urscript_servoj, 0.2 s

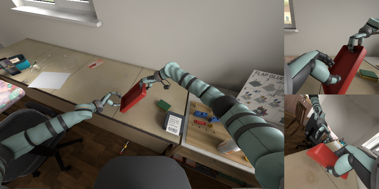R joints 59 27 -49 64 120 -67 -38, 541 -6 913, -4 27 -96, 14 96 26, 2, tips 9 28 103, 18 43 104, 6 42 103. L joints 23 54 -47 104 28 -9 80, 475 136 889, 15 -78 -61, -97 2 -26, 35, tips 12 -15 104, 18 -63 105, 4 -63 105. Torso joints 297. Base. Head 0 48. Camera 109 1 1418, 61 0 -79, 0 -100 0
servoj([1.0287, 0.4747, -0.8536, 1.1100, 2.0894, -1.1651, -0.6662]) # right
rq_move(247) # right
set_thumb([0.009, 0.028, 0.103]) # right
set_index([0.018, 0.043, 0.104]) # right
set_middle([0.006, 0.042, 0.103]) # right
servoj([0.4030, 0.9406, -0.8144, 1.8203, 0.4970, -0.1572, 1.3994]) # left
rq_move(144) # left
set_thumb([0.012, -0.015, 0.104]) # left
set_index([0.018, -0.063, 0.105]) # left
set_middle([0.004, -0.063, 0.105]) # left
set_torso([0.297])
set_base([0.000, 0.000, 0.0000])
set_head([-0.0002, 0.8377])

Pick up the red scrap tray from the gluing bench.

servoj([1.0806, 0.5099, -0.8915, 1.1471, 2.0995, -1.2454, -0.5951]) # right
rq_move(255) # right
set_thumb([0.013, 0.055, 0.091]) # right
set_index([0.017, 0.036, 0.102]) # right
set_middle([0.004, 0.032, 0.097]) # right
servoj([0.4059, 0.9353, -0.8049, 1.8474, 0.4506, -0.2478, 1.3630]) # left
rq_move(143) # left
set_thumb([0.013, -0.016, 0.104]) # left
set_base([0.000, 0.000, 0.0003])
